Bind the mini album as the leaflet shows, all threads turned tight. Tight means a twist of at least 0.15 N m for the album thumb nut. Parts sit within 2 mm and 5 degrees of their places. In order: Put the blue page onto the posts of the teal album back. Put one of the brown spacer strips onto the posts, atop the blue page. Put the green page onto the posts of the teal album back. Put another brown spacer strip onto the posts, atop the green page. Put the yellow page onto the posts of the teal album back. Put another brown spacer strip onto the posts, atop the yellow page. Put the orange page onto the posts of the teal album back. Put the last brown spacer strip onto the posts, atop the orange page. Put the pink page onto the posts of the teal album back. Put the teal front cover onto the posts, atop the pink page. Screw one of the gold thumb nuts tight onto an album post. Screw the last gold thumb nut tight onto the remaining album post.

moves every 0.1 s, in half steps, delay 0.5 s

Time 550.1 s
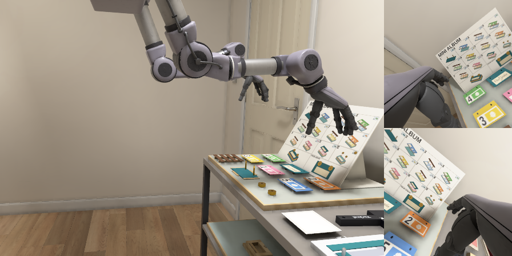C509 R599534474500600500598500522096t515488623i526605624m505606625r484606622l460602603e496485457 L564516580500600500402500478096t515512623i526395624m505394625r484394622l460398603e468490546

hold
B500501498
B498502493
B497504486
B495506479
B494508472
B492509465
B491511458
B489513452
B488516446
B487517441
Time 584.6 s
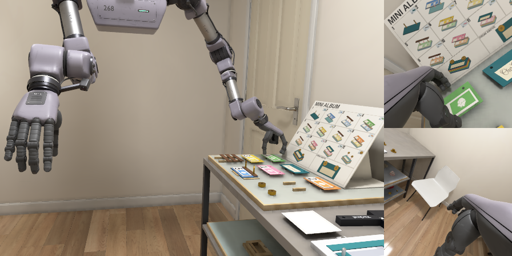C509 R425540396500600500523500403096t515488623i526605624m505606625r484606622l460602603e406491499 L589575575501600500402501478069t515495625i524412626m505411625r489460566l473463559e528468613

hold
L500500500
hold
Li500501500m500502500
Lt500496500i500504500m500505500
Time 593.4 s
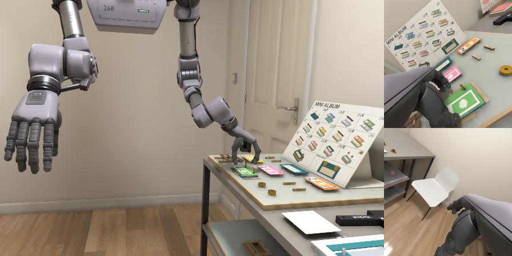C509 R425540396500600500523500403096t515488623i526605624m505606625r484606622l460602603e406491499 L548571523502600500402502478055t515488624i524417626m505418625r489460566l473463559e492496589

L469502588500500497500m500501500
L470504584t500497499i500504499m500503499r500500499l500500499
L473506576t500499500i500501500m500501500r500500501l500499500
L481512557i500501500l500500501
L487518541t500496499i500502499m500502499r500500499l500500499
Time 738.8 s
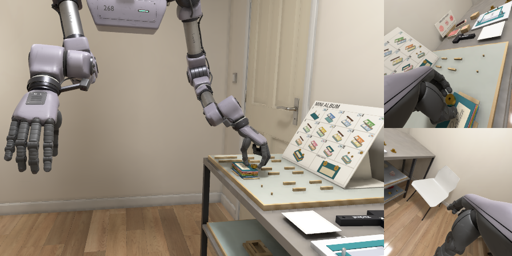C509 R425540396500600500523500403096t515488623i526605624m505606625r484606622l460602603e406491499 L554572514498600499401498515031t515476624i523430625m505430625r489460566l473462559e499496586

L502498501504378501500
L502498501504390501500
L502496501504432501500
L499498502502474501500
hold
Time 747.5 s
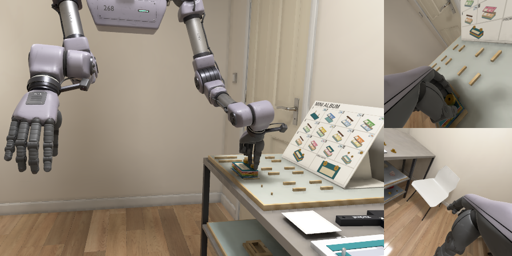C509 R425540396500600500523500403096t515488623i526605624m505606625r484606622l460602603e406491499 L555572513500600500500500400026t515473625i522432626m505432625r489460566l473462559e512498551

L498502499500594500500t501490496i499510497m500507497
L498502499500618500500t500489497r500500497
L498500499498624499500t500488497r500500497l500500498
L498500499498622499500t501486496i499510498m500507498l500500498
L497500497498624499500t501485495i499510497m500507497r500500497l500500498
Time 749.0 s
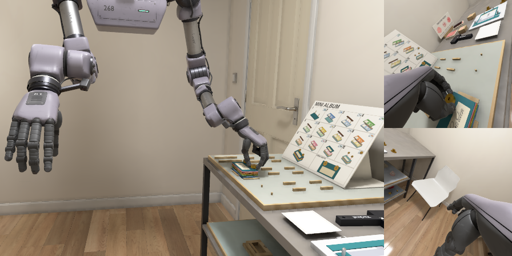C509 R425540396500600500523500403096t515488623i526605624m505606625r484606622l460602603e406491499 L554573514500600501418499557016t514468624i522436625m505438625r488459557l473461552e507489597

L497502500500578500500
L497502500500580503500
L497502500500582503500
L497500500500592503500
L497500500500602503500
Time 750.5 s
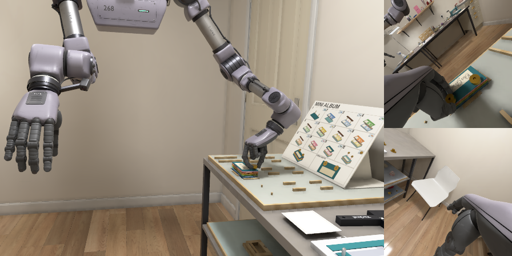C509 R425540396500600500523500403096t515488623i526605624m505606625r484606622l460602603e406491499 L555573514500600499600500501016t515469624i522436625m505439625r488457556l472460551e537486567

hold
hold
L500500500500498497500t500492498i500505499m500503499
L500500500500488497500t500501500i500501500m500501500
L500502503500448500500i500499500m500499500
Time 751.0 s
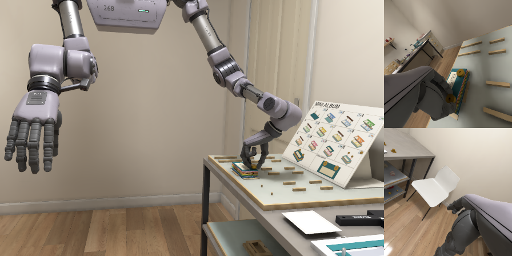C509 R425540396500600500523500403096t515488623i526605624m505606625r484606622l460602603e406491499 L555572513498600500586501449016t516469624i522436626m505439625r488457556l472460551e530491554

L500500503500406500500
L502498504500382500500t501500500i500499500m500498500
L499498502500376500500t500501500i500498500
L497498500499378502500t500504500i500495500m500495500
L499498502497380500500t500506500m500492499r500502504l500501504
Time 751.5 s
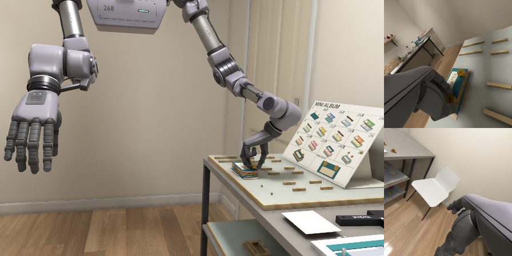C509 R425540396500600500523500403096t515488623i526605624m505606625r484606622l460602603e406491499 L555573513500600500590500456018t516470625i522435626m505439626r488457556l472460551e531491555

L499498502497382500500m500494500r500501505
L497500503497388500500t500502500r500501505l500501505
L497500500497400500500i500500499r500501505l500501504
L497500500498412499500r500501505l500501504
L497500497498418499500r500501504
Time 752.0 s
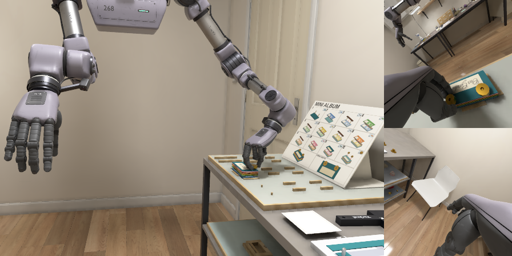C509 R425540396500600500523500403096t515488623i526605624m505606625r484606622l460602603e406491499 L555572514500600501578499562028t516475625i522431626m505433626r488457557l472460552e541479583

L498498496498422499500r500501502
L497498497497422497500
L498500499498422496500
L497502497500418497500
L498500496500412497500
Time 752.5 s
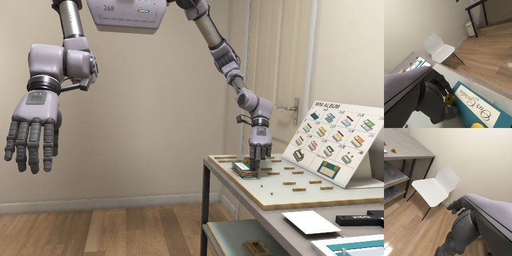C509 R425540396500600500523500403096t515488623i526605624m505606625r484606622l460602603e406491499 L555572514499600502502499600032t516477625i523430625m505430626r489459565l473462559e530478599

L500500497500402497500
L500500497500392497500
L501500496501384498500
L501500496501380498500
L501500498501380498500
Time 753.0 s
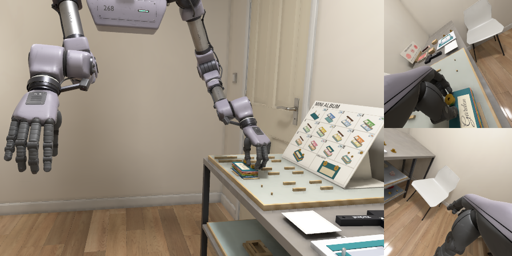C509 R425540396500600500523500403096t515488623i526605624m505606625r484606622l460602603e406491499 L554572514499600501442499582032t516477625i523430625m505430626r489460566l473462559e514485600

L501498498501378498500
L501498498503378500500
L501498498503380500500
L501498498504376501500
L501498498504380501500
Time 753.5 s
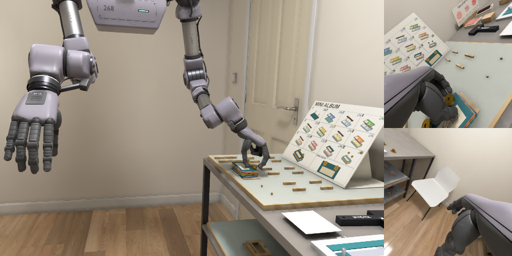C509 R425540396500600500523500403096t515488623i526605624m505606625r484606622l460602603e406491499 L554572513499600499400499495032t516477625i523430625m505430626r489460566l473462559e499496586

L501498498504386501500
L500498500504428501500
L499498502502470501500
hold
hold
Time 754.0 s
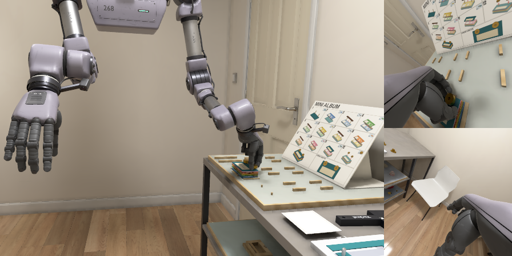C509 R425540396500600500523500403096t515488623i526605624m505606625r484606622l460602603e406491499 L554573513500600499458499409032t516477625i523430625m505430626r489460566l473462559e503500560

L502500501t499498500m500503500
L503500503t499494500i500504501m500506500
Lt500491500i499508501m500509500
Lt500495500i499510500m500506500
Li499506500m500506500
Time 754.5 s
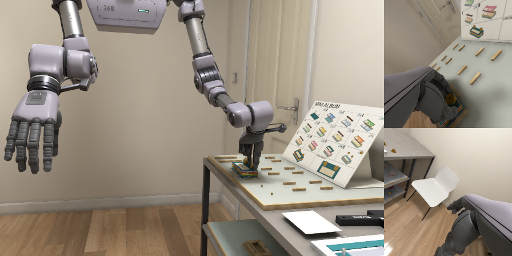C509 R425540396500600500523500403096t515488623i526605624m505606625r484606622l460602603e406491499 L554572513500600500500500400032t516477625i523430625m505430626r489460566l473462559e512498551

L500500500500508500500t500498499i500503499m500502499
L498502499500548500500t501491497i500505498m500504498r500500499l500500499
L498504499500592500500t501484496i499507498m500506497r500500497l500500497
L496502499500616500500t502482494i499509497m500508496
L497500500498620499500t501483495r500500497
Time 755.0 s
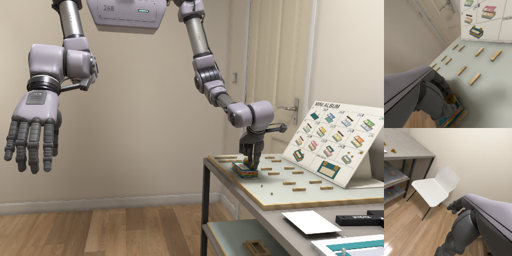C509 R425540396500600500523500403096t515488623i526605624m505606625r484606622l460602603e406491499 L555572513500600500500500400019t515471625i522437626m505437626r489460566l473462559e512498551

L497502500498620499500i499510497r500500497l500500498
L499500502498622499500l500500498
L499500502498624499500r500500497l500500498
L499500502498622499500r500499497l500500498
L499500502497622500500
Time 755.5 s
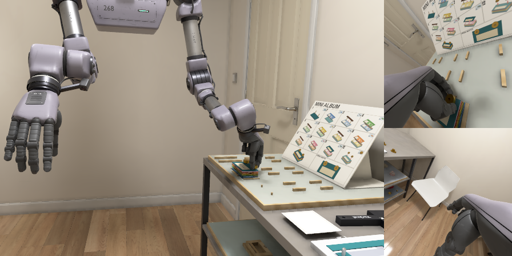C509 R425540396500600500523500403096t515488623i526605624m505606625r484606622l460602603e406491499 L555572513499600500439500421017t516469624i522437626m505438625r489460563l473462557e503500560

L499502502497620500500r500499498l500499498
L499500502497612500500
L499500502499602502500
L500500503499594502500r500499499l500499499
L500500503499586502500
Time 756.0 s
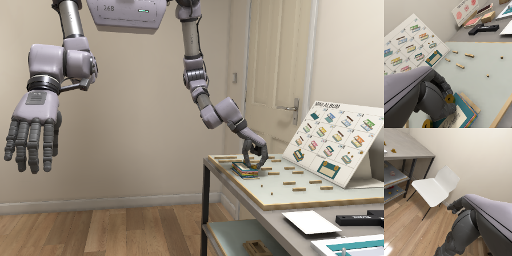C509 R425540396500600500523500403096t515488623i526605624m505606625r484606622l460602603e406491499 L554573513500600501402500517017t515470624i522437626m505438625r488459558l473462554e499496585

L500500503499582502500
L502502501499580502500
L502502501499578502500
L502500501502580501500
L502502501502582501500
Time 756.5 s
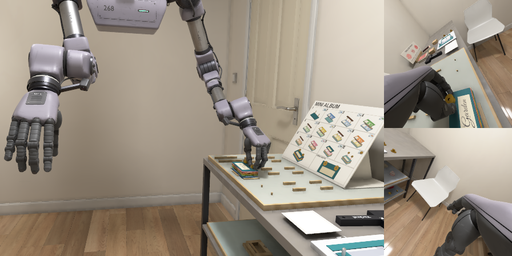C509 R425540396500600500523500403096t515488623i526605624m505606625r484606622l460602603e406491499 L554573514500600501456499590017t515469624i522438626m505438625r488458557l472461552e514486600

L502500501500594503500
L502500501500604503500
L501500498500612503500
L501500498500616503500
L501500498502620501500
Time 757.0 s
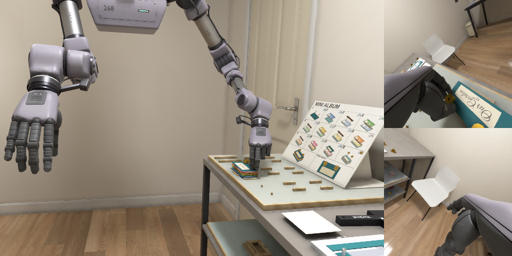C509 R425540396500600500523500403096t515488623i526605624m505606625r484606622l460602603e406491499 L555573514501600501525499597017t515470624i522438626m505438625r488458556l472460552e533477597

L501500498502622501500
L501500498502622501500
L500500497502616501500
L500500497503574500500
L500500497503530500500
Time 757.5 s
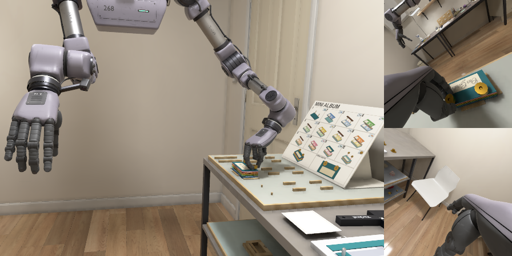C509 R425540396500600500523500403096t515488623i526605624m505606625r484606622l460602603e406491499 L555573514500600499597500524017t515470624i522438626m505438625r488458556l472460552e539483572

Lt500484495m500507498r500499499l500499499
Lt500486496i499509497m500506498
Lt500492498i500506498m500504499
Lt500497499i500502499m500501499r500501501l500501500
L500500500500488500500t501500500i500499500m500500499l500501501
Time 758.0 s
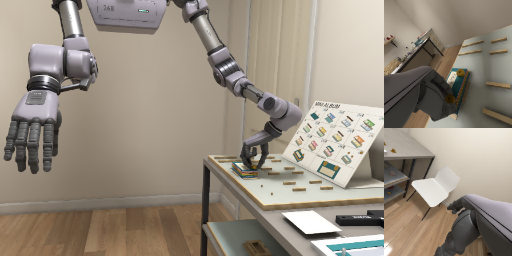C509 R425540396500600500523500403096t515488623i526605624m505606625r484606622l460602603e406491499 L555573514499600500587501450017t515470624i522438626m505438625r488458556l472460552e530491554

L500500500500448500500t501500500
L500500500500406500500t500501500i500499500m500499500
L500498503500384500500m500499500
L500496503500378500500t500503500i500497500m500497500
L499496502500376500500t500505500i501493500m500494500r500501503l500501502
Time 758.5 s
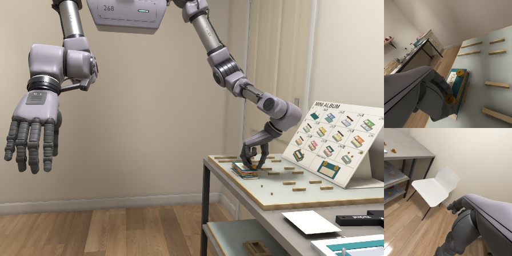C509 R425540396500600500523500403096t515488623i526605624m505606625r484606622l460602603e406491499 L555573514499600500587501451019t515471624i522437626m505437625r488458556l472460551e530491554

L499498502497378500500i501494500r500501505l500501504
L497498500497382500500i500497500r500502506l500502505
L499500502497392500500r500501506l500501505
L497500500497404500500
L497500500498414499500r500500503l500500502
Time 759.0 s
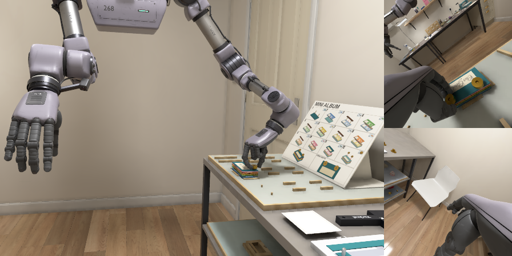C509 R425540396500600500523500403096t515488623i526605624m505606625r484606622l460602603e406491499 L555572514501600501589499545026t515474624i522433626m505433625r488458557l472461552e540481577

L496498499498418499500
L497498497498420499500l500500501
L496500499498420499500
L497500497498422499500
L498500499500418497500
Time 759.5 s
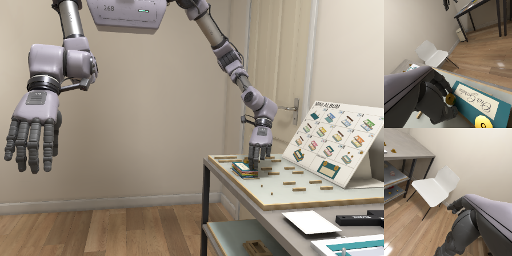C509 R425540396500600500523500403096t515488623i526605624m505606625r484606622l460602603e406491499 L555572514499600502517499598032t515476624i523429626m505430625r489460565l473462558e534477597

L500502500500410497500
L500502497500402497500
L500500497500392497500
L500500497501384498500
L501500498501378498500
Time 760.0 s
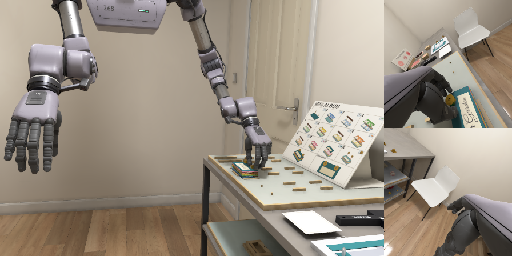C509 R425540396500600500523500403096t515488623i526605624m505606625r484606622l460602603e406491499 L554572514498600501449499586032t515476624i523430626m505430625r489460566l473462559e515485600

L501498498504380498500
L501498498504378498500
L500500497503376500500
L501500498503378500500
L502498501503376500500
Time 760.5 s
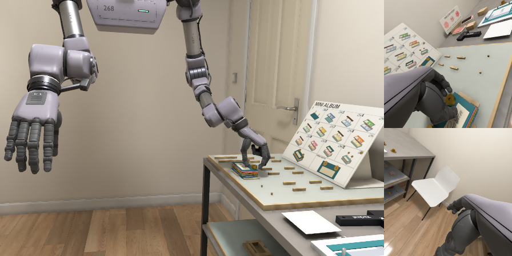C509 R425540396500600500523500403096t515488623i526605624m505606625r484606622l460602603e406491499 L554572513499600499400499506032t515476624i523430626m505430625r489460566l473462559e500496586

L502498501504376501500
L502498501504384501500
L500496500504428501500
L500496500502470501500
hold
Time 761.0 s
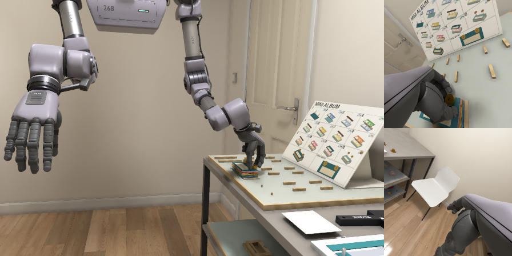C509 R425540396500600500523500403096t515488623i526605624m505606625r484606622l460602603e406491499 L555572513500600498448499415032t515476624i523430626m505430625r489460566l473462559e503500560

L499500502502500501500
L500500500
hold
Lt500498500i500503499m500501500
Lt500495500i499507499m500505500
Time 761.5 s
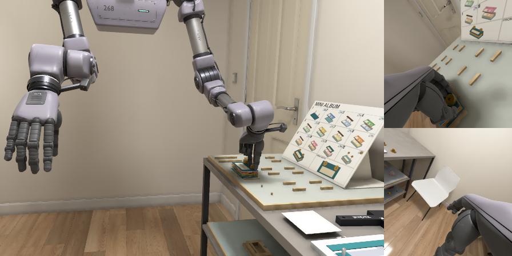C509 R425540396500600500523500403096t515488623i526605624m505606625r484606622l460602603e406491499 L555572513500600500500500400032t515476624i523430626m505430625r489460566l473462559e512498551

Lt500492500i499510500m500508500
Lt500490500i499510500m500510500
Lt500498499i500500499m500500499
L500502500t501491497i500503498m500501498r500500498l500500498
Lt502480492i499508496m500506496r500500497
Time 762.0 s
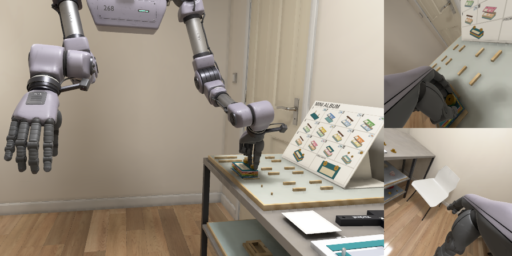C509 R425540396500600500523500403096t515488623i526605624m505606625r484606622l460602603e406491499 L555572513500600500500500400028t515475624i522433625m505431625r489460566l473462559e512498551

Lt503476491i499512496m500510496l500500497
Lr500500497
Lt502484495i499511497m500508498r500500497l500500498
Lm500507498l500500498
Lr500500497l500500498
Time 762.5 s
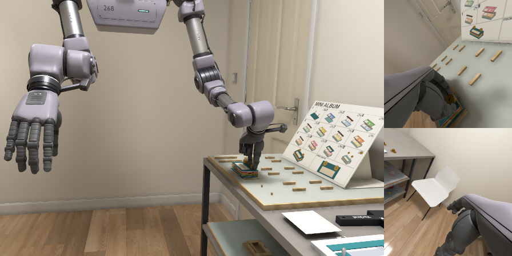C509 R425540396500600500523500403096t515488623i526605624m505606625r484606622l460602603e406491499 L555572513500600500500500400018t515469624i522435625m505436624r489460565l473462558e512498551

L500500500500508500500i499510497l500500498
L498500499500544500500r500499497l500499498
L497502500500586500500
L496502502500608500500t502482494i499511497m500507497r500499498l500499498
L496502502498608499500t502479492i499512496m500508496r500499499
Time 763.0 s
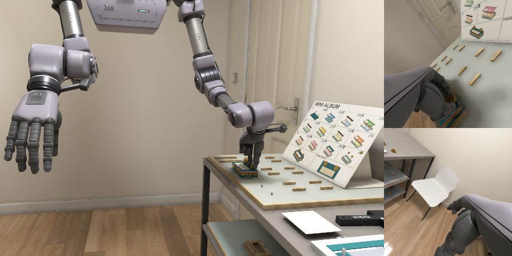C509 R425540396500600500523500403096t515488623i526605624m505606625r484606622l460602603e406491499 L555572513500600500500500400016t515468624i522436625m505438624r489460560l473462555e512498551

L499502502498590499500t502477491i499513496m500509496r500499499l500499499
L499502502500572500500t502476490i499514495r500498499l500499499
L499502502500562500500m500510496l500499499
L499502502500562500500t502476491
L499502502497560500500
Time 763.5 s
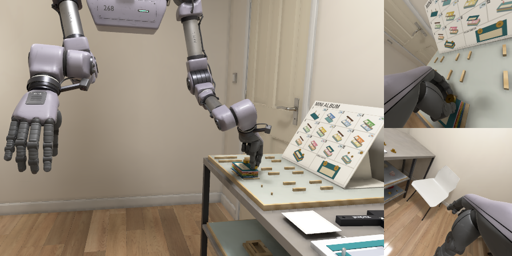C509 R425540396500600500523500403096t515488623i526605624m505606625r484606622l460602603e406491499 L555572513499600501444500417016t516468624i522436625m505438624r488459557l473461552e504500559

L499502502497560500500
L500502500499558502500
L500502500500558500500
L498502499500560500500
L498502499499560502500
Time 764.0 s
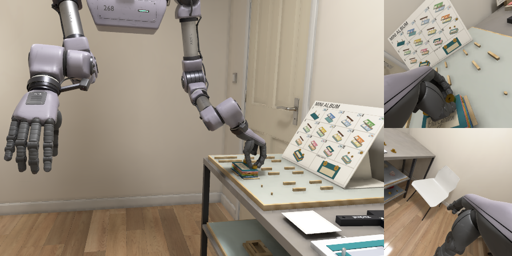C509 R425540396500600500523500403096t515488623i526605624m505606625r484606622l460602603e406491499 L554572513500600501406500467016t516468623i522436625m505438624r488457556l472460551e498500574

L500502500499560502500
L500502500497560500500t499477491i499515495
L498502499499560502500
L498502499499558502500
L498502499499544502500
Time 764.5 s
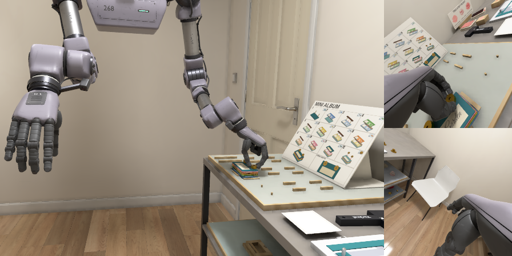C509 R425540396500600500523500403096t515488623i526605624m505606625r484606622l460602603e406491499 L554572514500600501402500518015t517467623i522436625m505438624r488457556l472460551e499496587

L498502499499530502500
L497502497499522502500t497477491m500509496
L498500499500498500500
hold
hold
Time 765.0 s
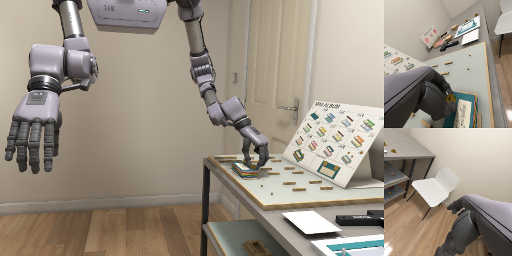C509 R425540396500600500523500403096t515488623i526605624m505606625r484606622l460602603e406491499 L555572514500600501426500567015t518467623i522436625m505439624r488457556l472460551e508489598

hold
hold
L500502500499508502500
L500502500499516502500
L499502502499520502500
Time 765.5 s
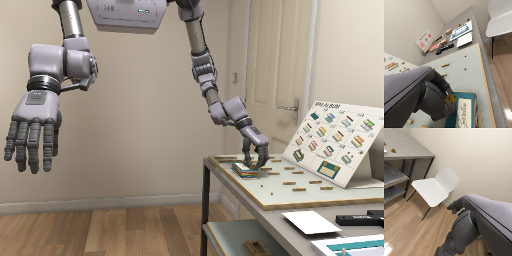C509 R425540396500600500523500403096t515488623i526605624m505606625r484606622l460602603e406491499 L555572514501600501428500569015t517467623i522436625m505438624r488457556l472460551e509488598

L498502499499518502500
L498502499499512502500t497477491
hold
hold
Lt497482494i499511497m500506498
L498500499t499494498i500504499m500502499
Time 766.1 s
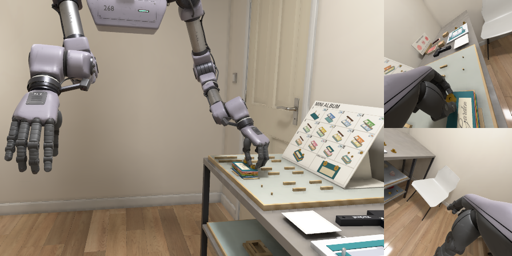C509 R425540396500600500523500403096t515488623i526605624m505606625r484606622l460602603e406491499 L555572514500600500435500576015t517467623i522435625m505439624r488457556l472460551e511487600

Lt500501500i500499500m500499500
hold
Lt500501500m500499500
Li500499500m500499500
Lt500503500i500497500m500496500
Lt499506500i500495500m500494500r500501503l500501502
Lt499506500m500493501r500503506l501502505
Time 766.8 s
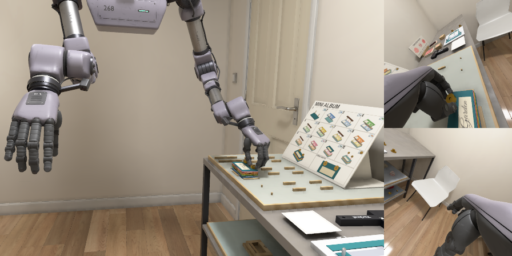C509 R425540396500600500523500403096t515488623i526605624m505606625r484606622l460602603e406491499 L555572514500600500437500578019t517470624i522434625m505438624r488457556l472460551e511487600

Lt499504500i500499500m500496501r500503507l501502507
Li500501500r500502506
Lr500500504l500500504
Lt499503500i500498500m500498500r500500503
L500492500t499506500i501494500m500494500
L499482502500498500500t499509500i501491500m500491500
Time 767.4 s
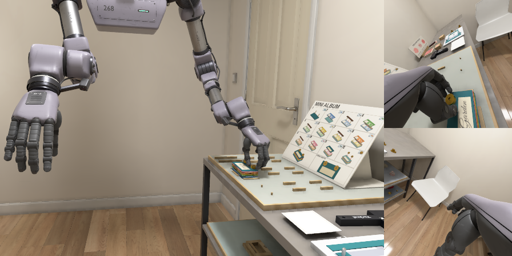C509 R425540396500600500523500403096t515488623i526605624m505606625r484606622l460602603e406491499 L554572514499600500438500578031t516475624i523429625m505430625r488459560l473462554e511487600

L500460500501480498500t500511500i501490500m500490500
L497438500501462498500t500511500i501489500m500489500
L483420499500452500500t500511500i501490500m500490500
L466410500500450500500m500493500
L446420500500450500500
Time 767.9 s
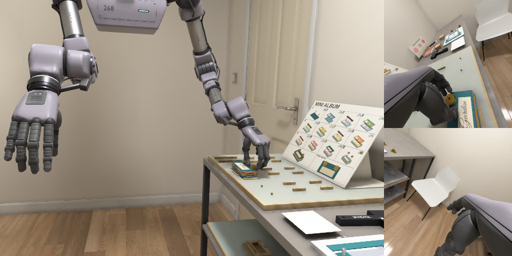C509 R425540396500600500523500403096t515488623i526605624m505606625r484606622l460602603e406491499 L554571514499600500437500578039t515480624i523426625m505426625r489460566l473462559e512486601

L435434501502450501500
L439452499502450501500
L452464499503450500500
L466476498501450498500
L478486498500454500500
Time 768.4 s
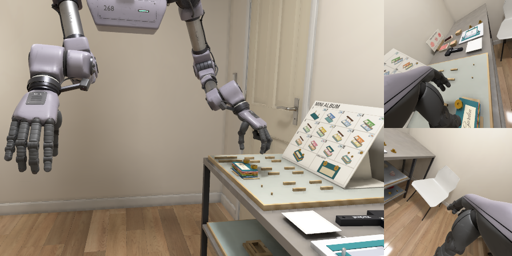C509 R425540396500600500523500403096t515488623i526605624m505606625r484606622l460602603e406491499 L551555514500600500417500555067t515494624i524412625m505412625r489460566l473462559e508485604

L488494498502470501500
hold
hold
hold
hold
